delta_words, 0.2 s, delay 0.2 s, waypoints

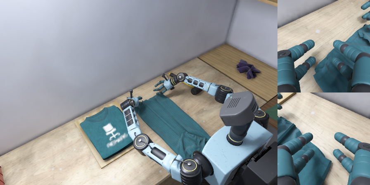R 86 1116 1146, -79 60 10, 23 14 96, 37, tips 18 -27 131, 19 27 131, -19 26 131, -19 -27 131. L -73 1109 1037, 20 61 77, 98 -14 -14, 32, tips 19 24 131, 19 -24 131, -19 -24 131, -19 24 131. Base. Camera 2049, -3 71 71, 100 5 0

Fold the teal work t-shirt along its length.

R right 2 up 8 tipnear 14 cw 13 close 1t500500500i500500500m500500500r500500500 L left 2 up 8 near 4 tipnear 5 ccw 13 tipright 13 open 1t500499500i500499500m500501500r500500500 B500500500
